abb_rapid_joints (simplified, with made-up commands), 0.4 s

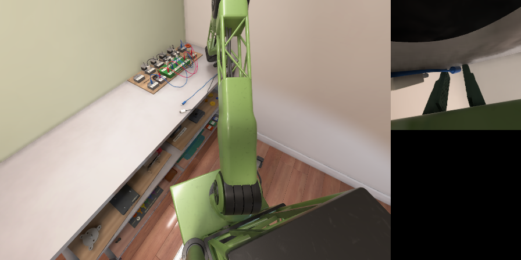R joints 18 53 92 -99 47 -41, 953 -471 9, 23 -84 -50, 96 27 -1, 27. Torso joints 543. Base. Head -20 55. Camera 7 171 632, 53 -19 -82, -34 -94 0
MoveAbsJ [17.8,53.0,92.3,-98.6,47.3,-40.7], v10, fine, tool0;
g_MoveTo 27.0;
Set_torso [542.6];
Set_base [0.0,0.0,0.0];
Set_head [-19.7,55.4];

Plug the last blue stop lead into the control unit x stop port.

MoveAbsJ [17.8,53.0,92.3,-98.7,47.3,-40.7], v10, fine, tool0;
g_MoveTo 0.0;
Set_head [-19.6,55.4];
